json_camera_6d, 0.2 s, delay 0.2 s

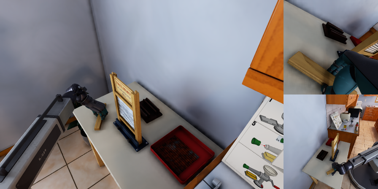R -254 128 1074, 4 76 64, 100 2 -9, 30, tips 15 20 123, 21 64 123, 4 66 123, -13 68 120, -28 66 108. Base. Camera 798, -4 -76 -64
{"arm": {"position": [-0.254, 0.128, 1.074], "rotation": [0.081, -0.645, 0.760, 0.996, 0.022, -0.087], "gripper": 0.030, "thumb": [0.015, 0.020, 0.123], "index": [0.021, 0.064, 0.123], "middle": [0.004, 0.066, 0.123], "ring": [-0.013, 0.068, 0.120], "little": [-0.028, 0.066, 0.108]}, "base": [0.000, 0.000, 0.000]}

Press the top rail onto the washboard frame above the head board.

{"arm": {"position": [-0.254, 0.128, 1.074], "rotation": [0.081, -0.645, 0.760, 0.996, 0.022, -0.088], "gripper": 0.012, "thumb": [0.017, 0.047, 0.115], "index": [0.020, 0.051, 0.120], "middle": [0.004, 0.059, 0.121], "ring": [-0.013, 0.065, 0.119], "little": [-0.028, 0.061, 0.108]}, "base": [0.000, 0.000, -0.001]}
